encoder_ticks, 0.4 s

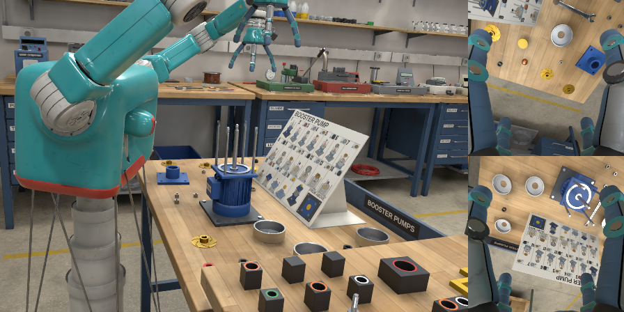R joints 136 31 -85 46 128 -115 -38, 453 -64 497, 0 0 -100, 0 100 0, 126, tips 0 -73 123, 72 0 123, 0 72 123, -72 0 123. L joints 112 80 -69 93 -62 115 -45, 416 345 407, -1 -1 -100, 0 -100 1, 126, tips 0 73 123, 73 0 123, 0 -73 123, -73 0 123. Torso joints 349. Base. Camera 442 -1094 498, -4 96 -27, 100 7 7
3600,2397,1078,2576,3505,739,1612,126,0,-73,123,72,0,123,0,72,123,-72,0,123,3319,2957,1263,3101,1340,3356,1530,126,0,73,123,73,0,123,0,-73,123,-73,0,123,349,0,0,2048

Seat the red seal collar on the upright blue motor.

3565,2474,1083,2743,3510,807,1672,108,0,-61,123,60,0,123,0,60,123,-60,0,123,3358,2973,1197,3163,1370,3305,1732,126,0,73,123,73,0,123,0,-73,123,-73,0,123,350,-2,1,2042
